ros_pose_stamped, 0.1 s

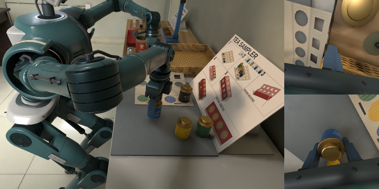R 407 -187 76, -1 -1 -100, 45 89 -1, 50. L 417 190 74, -1 -25 -97, 2 97 -25, 0. Base. Camera 313 -716 519, 7 80 -59, 100 -4 5
right_pose: {position: {x: 0.4072, y: -0.1875, z: 0.0759}, orientation: {x: -0.230, y: -0.973, z: 0.006, w: 0.002}}
right_gripper: {position: 0.0504}
left_pose: {position: {x: 0.4169, y: 0.1898, z: 0.0739}, orientation: {x: -0.012, y: -0.992, z: 0.126, w: 0.001}}
left_gripper: {position: 0.0000}
base: {forward: 0.0000, left: 0.0000, turn_left: 0.000}

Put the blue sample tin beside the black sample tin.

right_pose: {position: {x: 0.4339, y: -0.1460, z: 0.0739}, orientation: {x: -0.231, y: -0.973, z: 0.003, w: 0.000}}
right_gripper: {position: 0.0403}
left_pose: {position: {x: 0.4168, y: 0.1898, z: 0.0737}, orientation: {x: -0.012, y: -0.992, z: 0.125, w: 0.001}}
left_gripper: {position: 0.0004}
